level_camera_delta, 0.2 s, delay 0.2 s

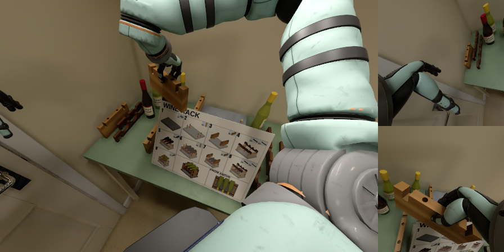R -67 242 430, -27 95 19, 79 10 61, 17, tips 13 23 104, 20 52 106, 6 53 105. L -392 229 221, 0 100 0, 52 0 -85, 81, tips 13 10 103, 18 -89 104, 3 -90 105. Base. Head -32 46. Camera 608, 2 74 67, 100 -2 0

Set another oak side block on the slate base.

R596492533497527500485t502519494i499490497m499492497 L501500500500500500500
